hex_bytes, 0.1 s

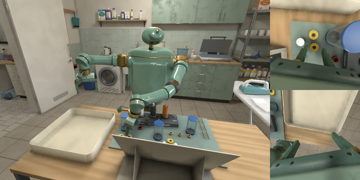R -325 387 874, -1 100 -1, -98 -1 -21, 110. L -35 556 670, -22 97 9, 37 0 93, 47. Base. Camera 1479, 0 40 92, 100 0 0

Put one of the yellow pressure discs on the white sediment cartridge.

8008008008008008000008007FB80280080080093A800800800
